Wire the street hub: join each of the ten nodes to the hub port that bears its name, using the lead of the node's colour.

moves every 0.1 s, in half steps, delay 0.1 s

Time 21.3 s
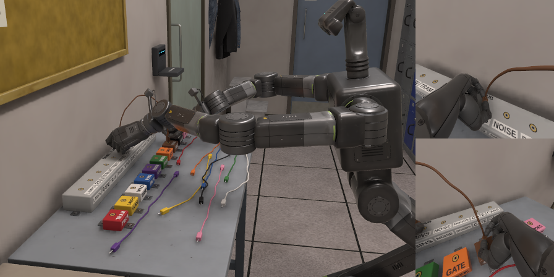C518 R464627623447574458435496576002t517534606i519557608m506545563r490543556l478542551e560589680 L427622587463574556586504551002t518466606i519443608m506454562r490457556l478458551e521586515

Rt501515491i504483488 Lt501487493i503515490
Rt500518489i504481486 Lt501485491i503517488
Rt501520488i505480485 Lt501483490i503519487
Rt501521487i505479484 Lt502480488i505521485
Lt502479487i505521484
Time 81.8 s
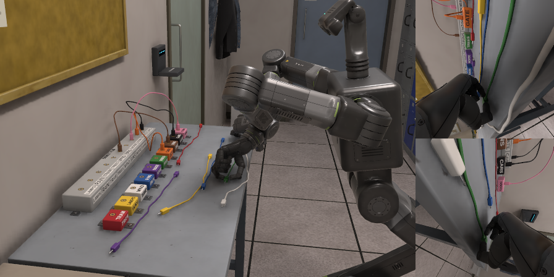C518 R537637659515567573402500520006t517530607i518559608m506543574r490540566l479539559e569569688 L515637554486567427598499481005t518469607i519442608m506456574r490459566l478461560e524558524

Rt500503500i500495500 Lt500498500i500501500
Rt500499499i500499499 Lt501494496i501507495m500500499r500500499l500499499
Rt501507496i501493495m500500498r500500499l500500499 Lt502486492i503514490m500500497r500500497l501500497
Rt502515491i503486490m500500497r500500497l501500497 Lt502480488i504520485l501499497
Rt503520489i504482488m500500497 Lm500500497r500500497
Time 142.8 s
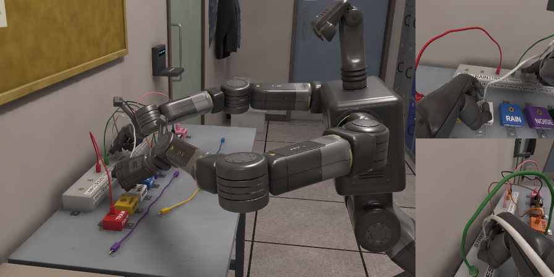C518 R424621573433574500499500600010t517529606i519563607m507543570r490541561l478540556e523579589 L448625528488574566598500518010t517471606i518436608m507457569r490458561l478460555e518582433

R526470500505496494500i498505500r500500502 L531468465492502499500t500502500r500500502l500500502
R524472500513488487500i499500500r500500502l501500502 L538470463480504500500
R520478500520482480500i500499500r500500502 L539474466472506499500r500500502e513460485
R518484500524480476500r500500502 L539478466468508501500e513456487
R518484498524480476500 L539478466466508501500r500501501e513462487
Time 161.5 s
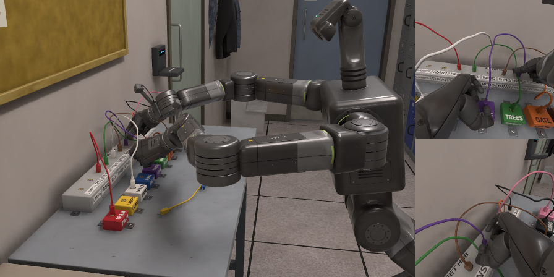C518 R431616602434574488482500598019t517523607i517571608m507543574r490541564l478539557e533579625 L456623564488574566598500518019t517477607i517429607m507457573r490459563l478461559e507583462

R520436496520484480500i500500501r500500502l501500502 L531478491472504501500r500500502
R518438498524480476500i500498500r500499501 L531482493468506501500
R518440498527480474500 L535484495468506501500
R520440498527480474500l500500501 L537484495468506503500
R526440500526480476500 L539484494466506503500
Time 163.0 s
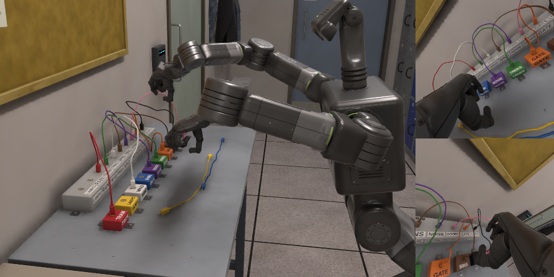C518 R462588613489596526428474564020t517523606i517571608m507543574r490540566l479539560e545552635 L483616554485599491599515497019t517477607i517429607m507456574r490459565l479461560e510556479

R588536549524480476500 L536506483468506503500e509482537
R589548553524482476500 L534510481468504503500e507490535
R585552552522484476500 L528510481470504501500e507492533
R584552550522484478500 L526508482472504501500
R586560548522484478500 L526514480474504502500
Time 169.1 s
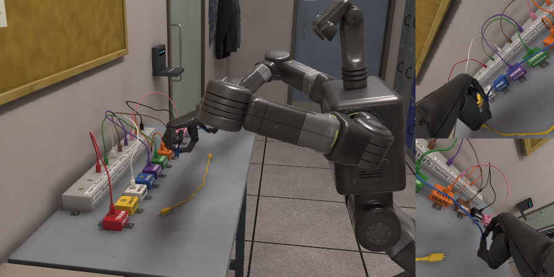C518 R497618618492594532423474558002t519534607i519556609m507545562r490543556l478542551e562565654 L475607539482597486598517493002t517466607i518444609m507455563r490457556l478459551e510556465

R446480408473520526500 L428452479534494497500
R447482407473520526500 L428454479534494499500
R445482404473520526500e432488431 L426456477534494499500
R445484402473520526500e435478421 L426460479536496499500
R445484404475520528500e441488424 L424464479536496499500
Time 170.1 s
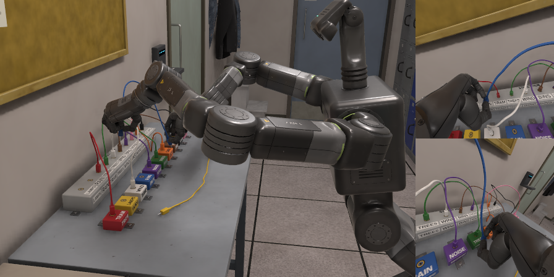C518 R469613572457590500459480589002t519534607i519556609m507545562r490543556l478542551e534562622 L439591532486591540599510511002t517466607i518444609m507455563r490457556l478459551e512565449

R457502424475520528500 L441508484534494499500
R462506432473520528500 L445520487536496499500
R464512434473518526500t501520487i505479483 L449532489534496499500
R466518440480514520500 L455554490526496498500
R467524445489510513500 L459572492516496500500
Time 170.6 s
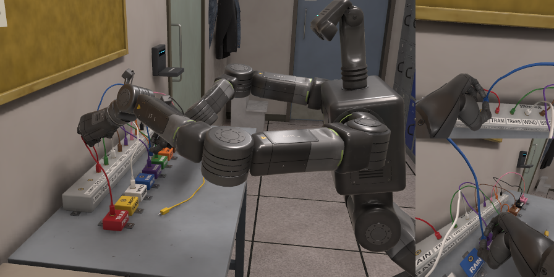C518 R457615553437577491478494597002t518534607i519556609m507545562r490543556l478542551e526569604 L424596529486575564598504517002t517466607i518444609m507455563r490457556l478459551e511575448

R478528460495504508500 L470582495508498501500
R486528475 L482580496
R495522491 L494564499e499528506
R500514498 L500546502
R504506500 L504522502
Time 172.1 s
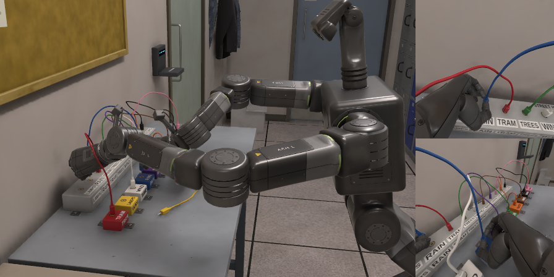C518 R452622546433574490481496598002t518534607i519556609m507545562r490543556l478542551e524576594 L418617529485572568598503518002t517466607i518444609m507455563r490457556l478459551e511588450

hold
hold
R504504504498502498500t501522486i505477481 L502504502t503476483i505523482l500499500
R504510504t501523485 L502512502t504475483i506524482
R502514504i505477480 L502518502
R502516502i505477480 L502518502
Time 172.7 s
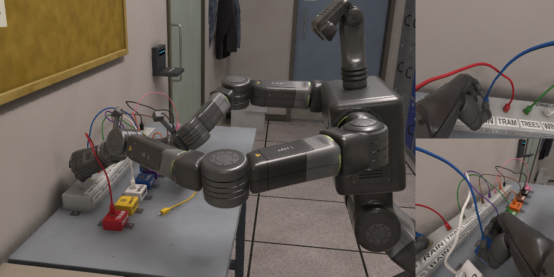C518 R452624546434574490482497598002t517534607i519556609m507545562r490543556l478542551e524577594 L418619529485572568598503518002t518467608i518444609m507455563r490457556l478458551e511589450

R502518502 L502518502
R502520502 L502518502
L502514502
R502510502
L504508502
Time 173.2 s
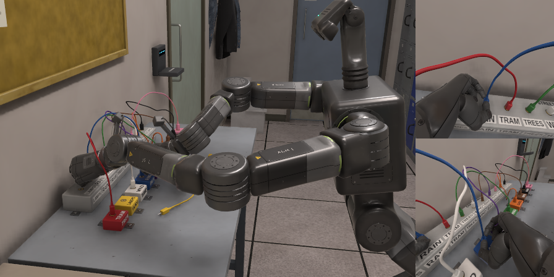C518 R452627546433574490482497598002t517534607i519556609m507545562r490543556l478542551e524579593 L418622529484571568598504518002t518467608i518444609m507455563r490457556l478458551e511590451

hold
hold
hold
hold
hold
hold
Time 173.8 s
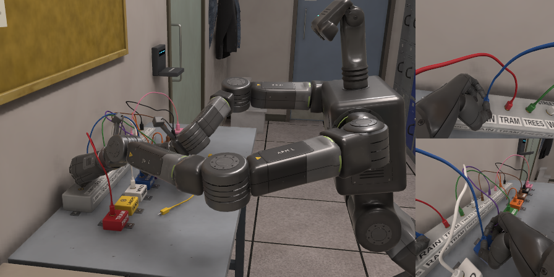C518 R452627546434574490482497598002t517534607i519556609m507545562r490543556l478542551e524579593 L417622529484571568598504518002t519467608i518444609m507455563r490457556l478458551e511591451

R502500502t503519489i504480484 L504504502t501479486i504520486
R502498502t501508496i501491495 L504500502t500491496i501508496
R500494502t500499500i500501500 L504496504498500498500t500501500i499500500
R500488500498500500500 L503490506498500496500i500499500
R498478500496500500500t500498500i500502500 L503478510497500494500t500502500i500498500
R498470500494500499500t500497500i500502500 L503470510495498493500t501503500i500498500
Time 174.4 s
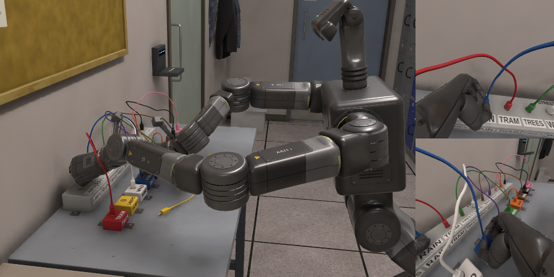C518 R451627546434575490482498598004t517533607i519558609m507545562r490543556l478542551e524578594 L418622529486572568598503518003t518468608i518443609m507455563r490457556l478458551e511590451

R500478500t500495500i500505499m500500501r500499501l500499501 L505474509t500505499i499494499m500500501r500501501l500500501
R502490500t500498500i499505499m500499505r500498503l501498503 Lt499503499i499494499m500501505r500502504l501502503
Rt501501500m500498507r500497505l501498506 L502498500t499499499m500502507r500501503l501503504
Rm500498508r500498506l500499503 Li500499499m500501507r500502506l500501504
Rm499500506 Lm499500506r500501504l500501503
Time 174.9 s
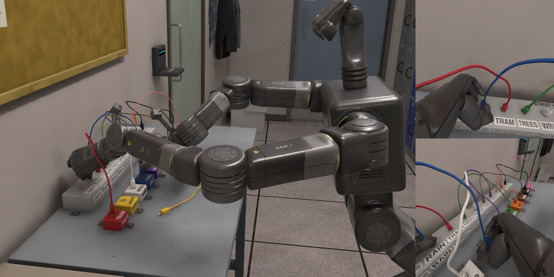C518 R451623546435575488482500598009t517529607i518563608m507544567r490541559l478540554e524577594 L418618530487574566598500519010t518472607i518437608m507457567r490458559l478460554e510587453

R502498502t501505500i501495500m499501505r500500505l501499504 L504498502t500495500i501505500m499499505r500501506l501500505
R502500502t500505500 L504500502
R502502502i501494500m500500502 L502502500i501505500
Rl500500501 L502502500t500498500i500503500
R502504502 L502504502t500498500
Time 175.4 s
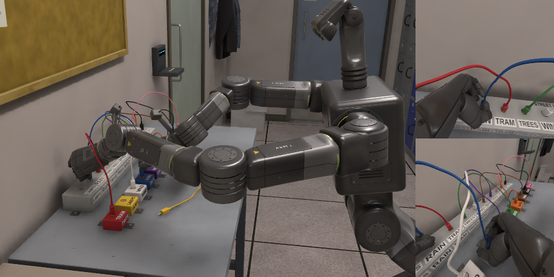C518 R451623546434575488482500598001t518535607i519559608m506544574r490540566l479539559e524577594 L418619530487574566598500519002t518466607i519441608m506456574r490460566l479461560e510587453

R502510502t500501499 L502510502t500498500
R500516502t500499499i500498499m500500499 L500518502t500501499i500502499
R500520502t501502497i501494497m500500497r500500498l500500498 L500526500t500497498i501506497m500500498r500500498l500500498
R500526502t500505497i501492496r500500497l501500497 L500534500t500494496i502509495m500500497r500500497
R498530502t500503499i501495498m500500497 L498538500t499493497i501508497m500500497l501500497
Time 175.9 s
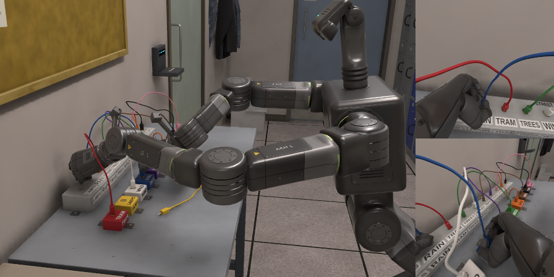C518 R450625546434574488482500598000t519536605i519554606m506543572r490540565l479539558e524578593 L418621530487574566598501519000t519463605i519445606m506456573r490460565l479461559e510590454

R498530500t499504499m500500497r500500497l501501497 L498534502m500500497r500500497
Rm500500497r500500497 Lm500500497r500500497l501500498
Rt499505499i500495499m500500497l500500498 L500534502496500496500t499493498i501506498m500500497l500500498
Rm500500497r500500497l500500498 Lt499494498m500500497r500500497l500500498
Rm500500497l500500498 Lm500500497l500500498
R500524500t499506499i501494499m500500497r500501497l500501498 L500530502t498493498m500500497r500499497l500499498
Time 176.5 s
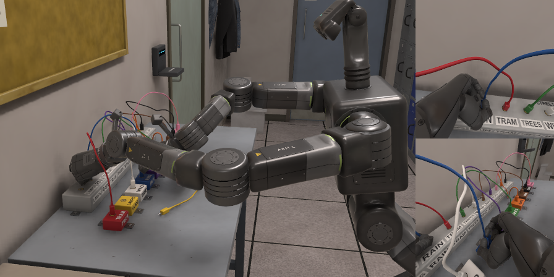C518 R450626546433573488482500598000t520536604i519554605m506544567r490540560l479540554e524579593 L417621530486573567598502519000t520464604i519446605m506456567r490460560l479460555e510590455

R502516500t499507498i501493498m500500497l500501498 L502518502m500500497l500499498e500496498
R504506500m500501498 L502506502i501507498m500500497r500499498l500499498
R502496500m500501498r500501499l500501499 L502496502m500499498l500499498
R502490500t499508497i501492497m500501499 L504490502
R504490500 L504490500t499492497i501507497r499499499l500499499
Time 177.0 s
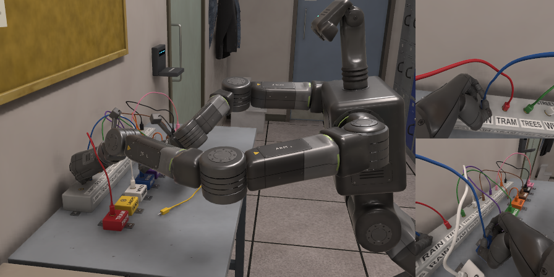C518 R450626546435575488482500598000t519536605i519553607m506544563r490541557l478541551e524579594 L417621530487574566598500519000t519464605i519447606m506456563r491459557l478459551e510589454

Rt500507498i501493497r499501499 L504490500t500492497
R506492503i501494497 Lt500494498i501505498r499499499
Rt501507497i502493496r499501499 Lt501493497i501506497r500499499
Rt501509496i502491495 Lt501492497i501507496
R504496502t501507497i501494496m500500501r500501500 L504496500t501494497i501505496r500499501l500500501
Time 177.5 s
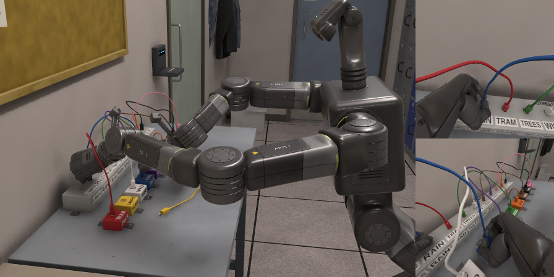C518 R450625546434575488482500598000t517537606i520553608m506545563r490542556l478542551e524578594 L417621530488574566598500519000t517463606i519447608m506455563r490458556l478458551e510588453

R502500502t500499499i498502498m500499505r500499502l500499501 L504500502t500501500i499496499m500502503r500500503
R504502502t500490501i498514500m500501507r500498507l501498506 L504500500t499510501i498486500m500500506r500502508l501502504
R506500503t500487501i498518500m500499509r500498508l501498505 L504500498t499514501i498483500m500501507r500502505l501503507
R518492504t500488501i498516501m500499507l500499503 L511494493t500512501
R534478505i498507500r500500504l500500502 L524480484m500500506r500500502
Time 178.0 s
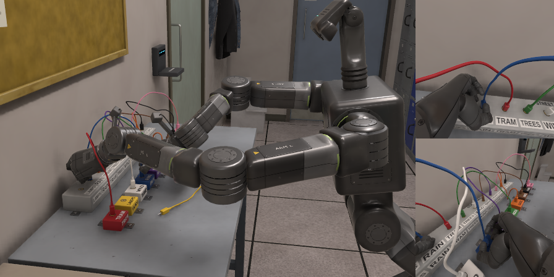C518 R451625546434574488482500598014t517527607i518567608m506544572r490540563l479539556e524578594 L418620530487574566598500519014t517474607i517432607m506456569r490459562l479461556e510588453

R559468510 L548466477l500500502
R587464514e507470537 L579464471r500500502
R607468520l500500502e512444541 L601470471m500500501r500500502
R612474527e517422534 L609476472
R601482534502498496500e519426528 L603482476496504500500
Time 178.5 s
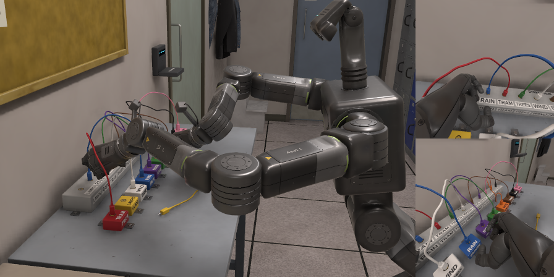C518 R470618549434574488482500598020t517523607i517571608m506543574r490541566l478539558e525570602 L434613523487574566598500519020t517477607i517429607m506456574r490459565l478461559e515586438

R585488534509494491500l501500501e522430526 L588488480488506501500r500501501
R565490534516490483500e520442520 L570492487480510504500
R549492531520484478500e519452514 L555494491473514505500t500500499
R538496528524482476500e514468517 L545498492469514507500
R531494529526480476500e512478519 L541496494467514507500
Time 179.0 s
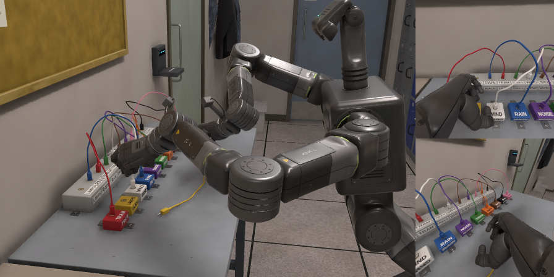C518 R489616558446584492471490595020t517522607i517571608m506543574r490541566l479539560e531552609 L454612518488584553599507511019t517477606i517429607m506456574r490460566l478461559e523582426

R531494531526480476500e517470514 L539496494467514507500
R531496533524480476500e523454510 L539498494465516507500
R529498533524480476500e523456510 L537500493467516509500
R525500535524480476500 L533504491467514507500
R522500538524480476500 L531502491467514507500
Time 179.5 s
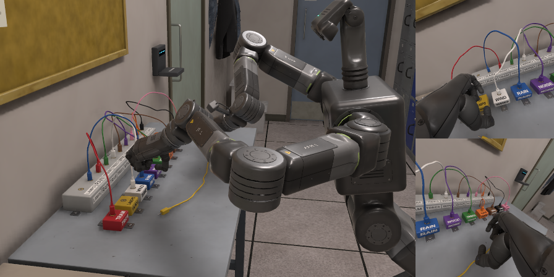C518 R496616565463593502453479586020t517522607i517571608m506543574r490541566l479539560e535545611 L462612515487594531599515496019t517477606i517429607m506456574r490460566l478461559e523578426

R522502542524480476500 L529504493467514507500e498478504
R520502544526480476500 L529506493467514509500
R516504544526480476500 L525506492467514509500
R514506544524480476500 L523510492467514507500
R512508545524480476500 L521510492467514507500
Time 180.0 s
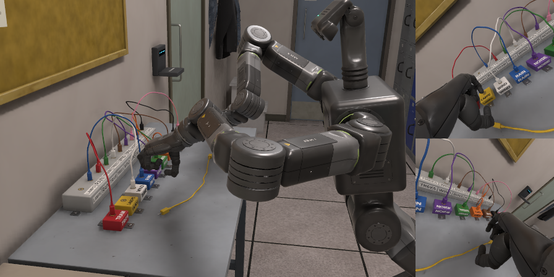C518 R501617576481597518434474570020t517522607i517571608m506543574r490541566l479539560e540541617 L468614511482598505596518479019t517477606i517429607m506456574r490460566l478461559e523573427

R510508547524480476500 L521512492467514507500
R508508547526480476500 L517514492467514509500
R506510545524478476500 L515516491467514509500
R506514545524478476500 L513516491467514507500
R504514543524480478500e506508517 L511516491467514507500e493488513
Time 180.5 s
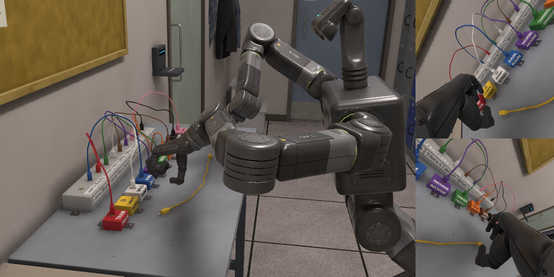C518 R503619588497593537417477551020t517522607i517571608m506543574r490541566l479539560e544540623 L472618507474594479591517463019t517477606i517429607m506456574r490460566l478461559e521572430

R502514540526480478500e503506512 L509518491467514507500
R500516538526480476500e501504508 L509520493467514509500
R499518536526480476500 L507522495467514509500
R499518532524480478500 L505522494467516509500
R500518526524480478500 L504522496467514507500
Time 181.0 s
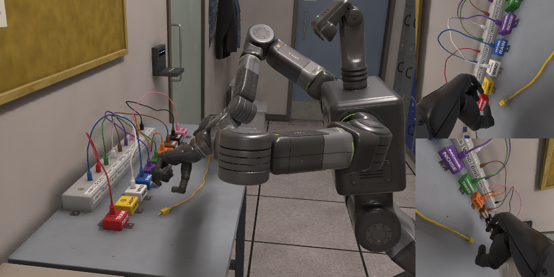C518 R504624600507581559405487529020t517522607i517571608m506543574r490541566l479539560e544541625 L473624504462581456584509446019t517477606i517429607m506456574r490460566l478461559e518570435

R500518518522480478500 L506522497471512507500
R501518512520482480500 L504518500475512506500
R501514506517486486500 L504516498478510504500
R502510502513490489500 L502510500484506504500e492494517
R502506500509494493500 L502506500490504503500
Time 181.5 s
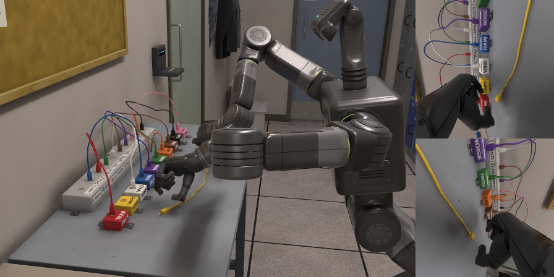C518 R504628603510569572401499515020t517522607i517571608m506543574r490541566l479539560e542542622 L473628503455569444578501438019t517477606i517429607m506456574r490460566l478461559e515571439

hold
hold
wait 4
R502498498
L502498498
hold
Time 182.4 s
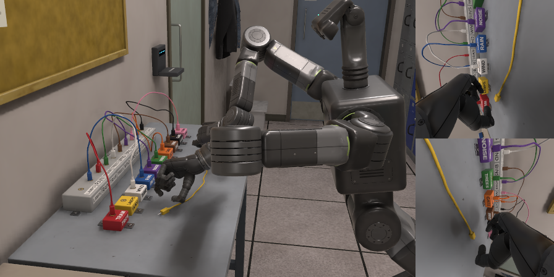C518 R504628603510567574401501513020t517522607i517571608m506543574r490541566l479539560e541542620 L473628503453567442577500437019t517477606i517429607m506456574r490460566l478461559e515570441

hold
hold
R500516502t500503500i500497500 L500516500t500498500i500502500
R498534504500498502500t500505500i501495500e485540511 L496534498500502500500t500495500i500505500
R498540502i501495500e483550514 L496540498
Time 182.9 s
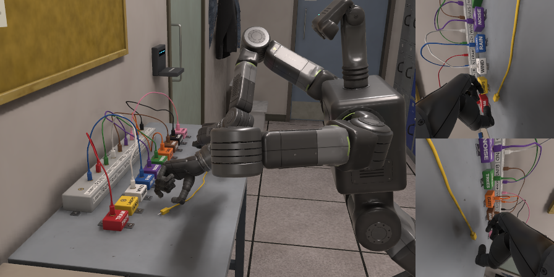C518 R504630603510567574401501513018t517524607i517570608m506543574r490541566l479539560e540543620 L473630503453567442577500437018t517476606i517430607m506456574r490460566l478461559e515571440

R500532502i501495500e487542513 L498532498500502502500i500505500
R502518500t500502500i500495500 L502516500t500498500i500505500
R504512500i500495500 L504510500
R502504500t500503500i500495500 L502504500t500498500i500505500
Rt501503500i501495500 Lt500497500i500505500
